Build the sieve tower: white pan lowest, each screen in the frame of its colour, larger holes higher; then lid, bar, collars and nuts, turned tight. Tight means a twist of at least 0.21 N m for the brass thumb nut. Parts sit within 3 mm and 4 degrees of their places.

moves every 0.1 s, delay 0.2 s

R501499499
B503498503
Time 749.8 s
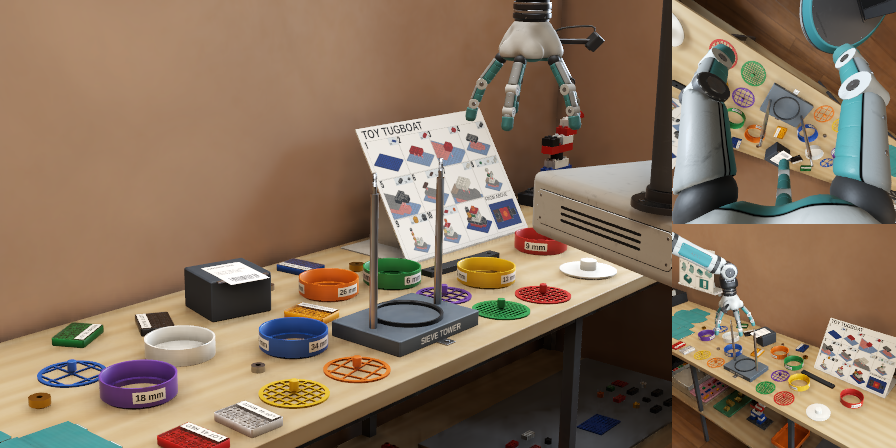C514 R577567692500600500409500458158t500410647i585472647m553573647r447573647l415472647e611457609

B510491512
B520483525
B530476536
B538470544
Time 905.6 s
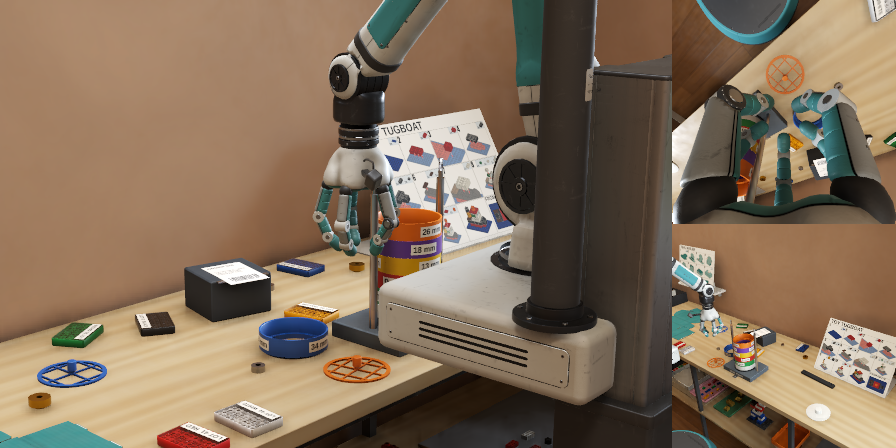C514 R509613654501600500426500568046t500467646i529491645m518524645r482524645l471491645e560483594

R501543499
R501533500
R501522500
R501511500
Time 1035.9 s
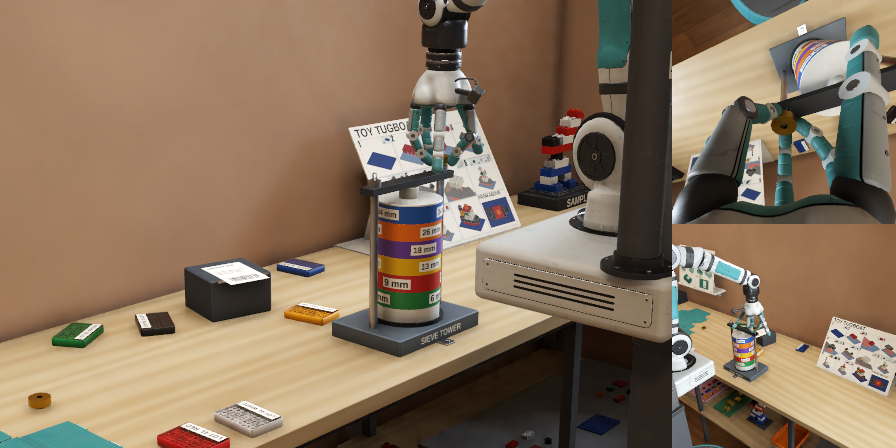C514 R545589714500600500416500554024t500482646i600468640m513515646r489519647l405469643e597483639

R502499502500551500500m483484486
R502499502500552500500
R503499502500552500500
R503499501500551500500
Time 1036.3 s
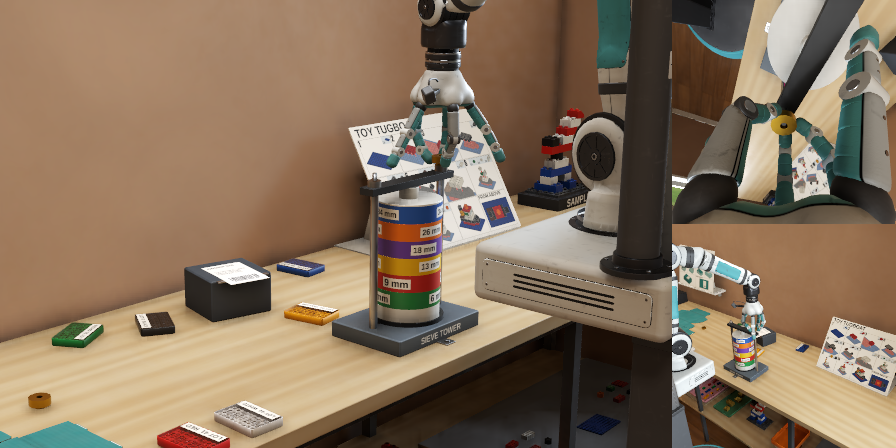C514 R544589714500600500489500599024t500481646i600468640m513515646r489519647l405469643e597483639

R503499501500551500500
R503499501500552500500
R503499501500552500500m482485487r511477486
R503499500500552500500
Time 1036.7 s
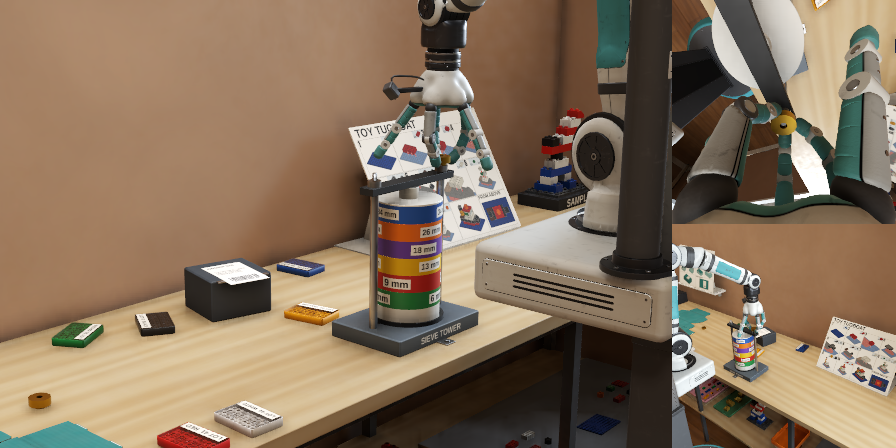C514 R544589714500600499563501577024t500481646i600468640m512515646r488518647l405469643e597483639

R504499500500552499500
R504499500500551499500
R503499499500551500500
R503499499500552500500m486484487r515478484
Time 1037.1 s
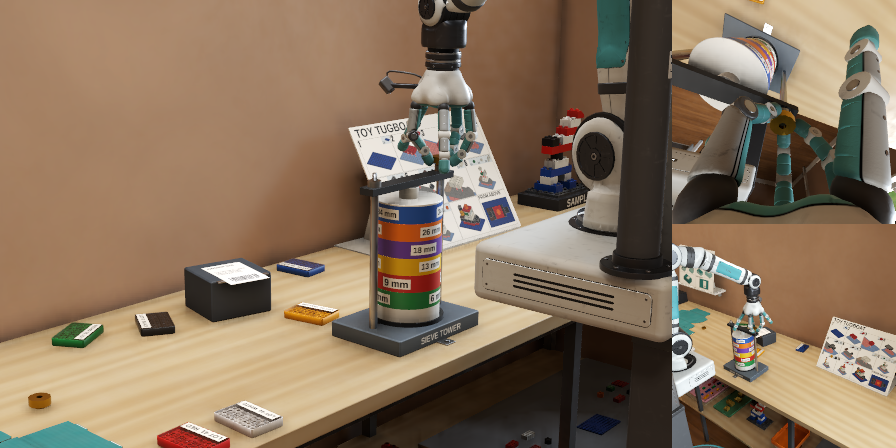C514 R545589715500600500600500509024t500481647i600468640m510516646r486518647l405469643e597483639

R502499499500552499500
R502499498500548499500
R502499499500529500500
R501499499500510500500
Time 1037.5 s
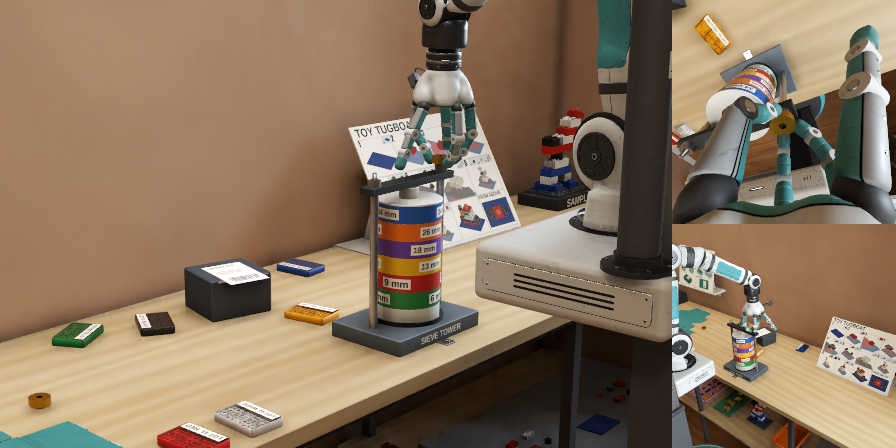C514 R545589715500600500577500437024t500481646i600468640m511516646r487518647l405469643e597483639

hold
hold
R501499499500499500500t500520488m489488491r511483489
R501499499500498500500t500507497m496496497r504494497
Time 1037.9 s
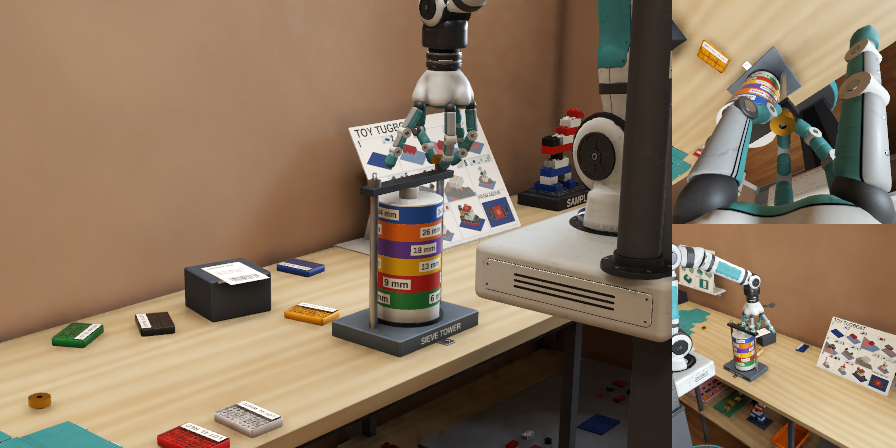C514 R545589715500600500572500430024t500481646i600468640m511516646r487518647l405469643e597483639

R501499499500497500500t500499500m501500500r500501500
R501499499499493500500
R501499499499483500500m500501500r499500500
R501499499500472500500t500500499r499500499
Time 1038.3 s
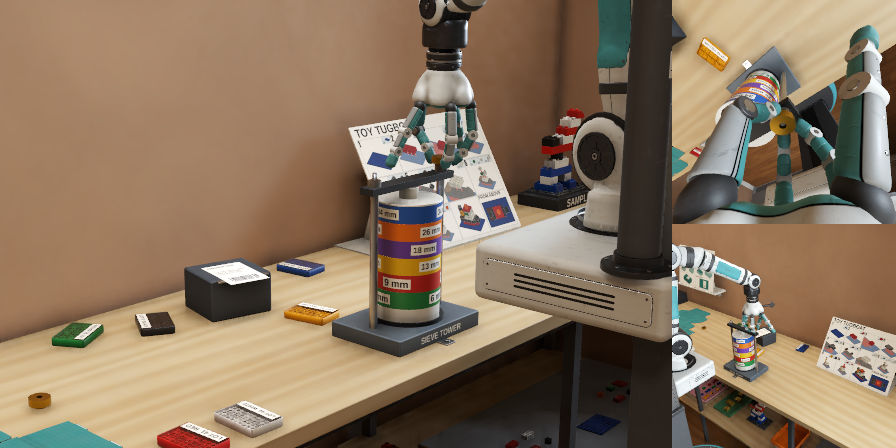C514 R545589715500600500576500435028t500479647i600468640m512517646r486519647l405469643e597483639

R501499499500461500500t500498499m501502499r498502499
R501500500500453501500t500494499i504499497m504504500r497504500l494498496
R501500500500451501500t500495499i507498495m504504500r498503500l490497493
R501499500500451500500i510497492r500501500l487496490
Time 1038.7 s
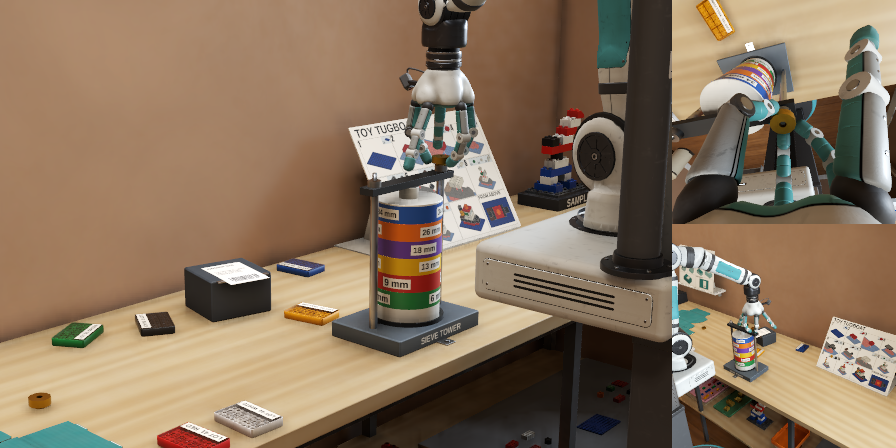C514 R545589715500600499599500485033t500475647i600467640m513519646r484521647l404469642e597483639

R501499500500450500500t500499500i509497492
R501499500500450501500l491497493
R501499500500451501500t500501500i504499496l494498495
R501500500500451500500
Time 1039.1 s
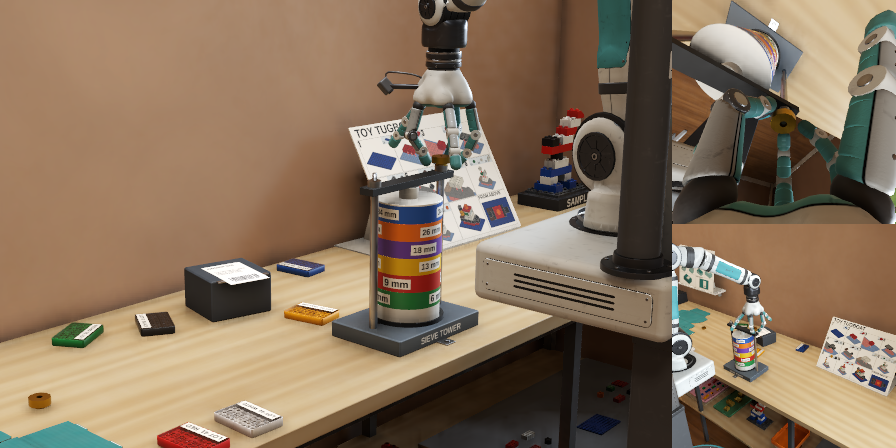C514 R545589715500600499587500550039t500472646i609465632m516522646r484522647l393465634e597483639

R501500500500450500500
R501499500500450500500
R501499500500451500500
R501499500500451501500
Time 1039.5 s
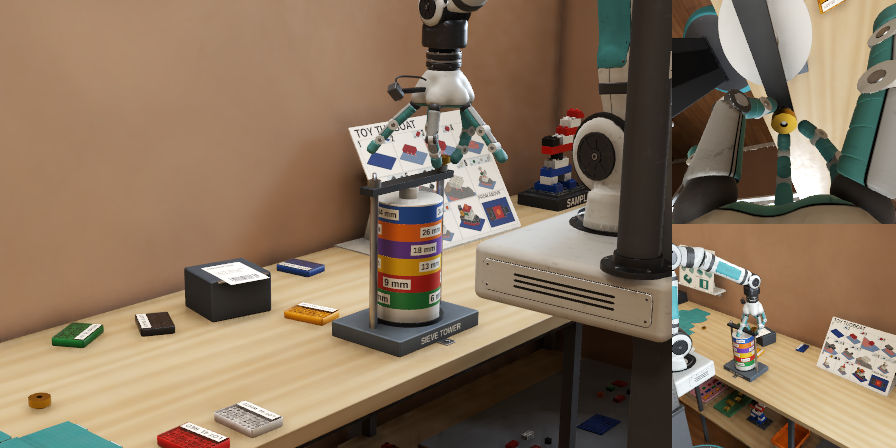C514 R545589715500600500518500598038t500473646i612464630m516522646r484522647l388464630e597483639

R501500500500450501500
R501500500500450500500
R501499500500450500500
R501499500500451500500
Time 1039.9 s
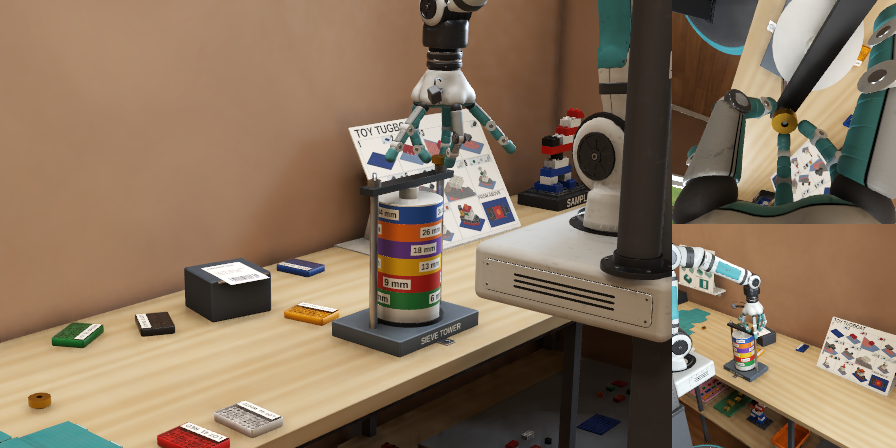C514 R545589715500600500453500588038t500473646i612464629m516522646r484522647l388464630e597483639

R501499500500451500500
R501500500500450500500
R501500500500450501500
R501499500500451501500
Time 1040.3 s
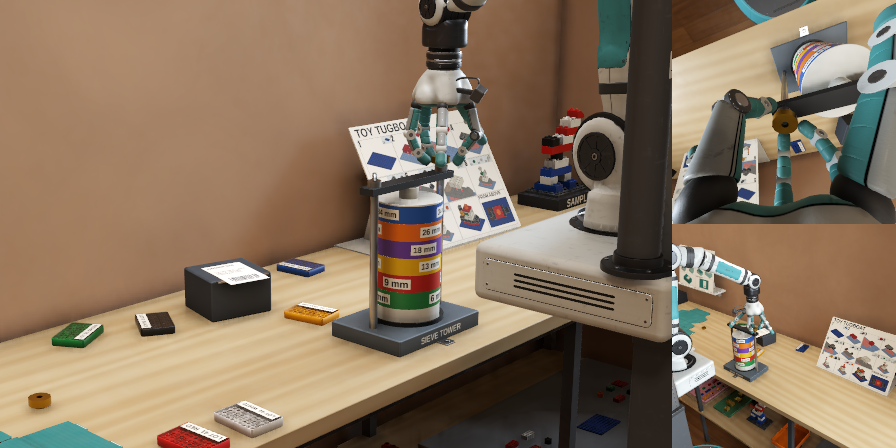C514 R545589715500600499402500522038t500473646i612464629m516522646r484522647l388464630e597483639

R501499500500451500500
R501499500501450500500
R501500500501450500500
R501500500500451500500
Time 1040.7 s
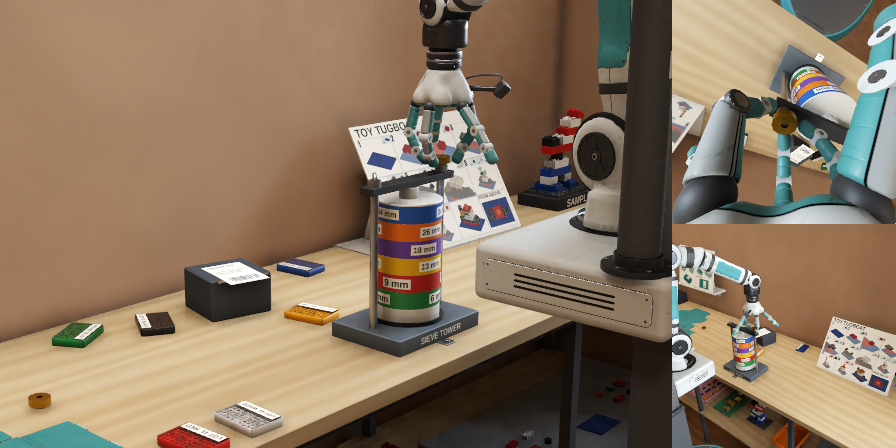C514 R545588715500600500414500448038t500473646i612464629m516522646r484522647l388464630e597483639

R501499500500451500500
R501499500500454500500
R501499500500471500500
hold
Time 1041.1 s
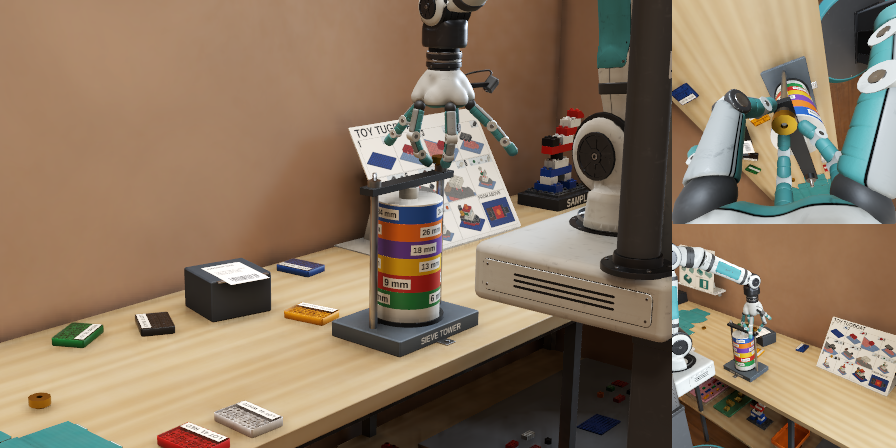C514 R545588715500600500472500404038t500473646i612464629m516522646r484522647l388464630e597483639

hold
hold
Rt500503500m499498500r502497500
R501500500500501500500t500504500m498496500r503496500
R501500500500502500500t500504500r503496500
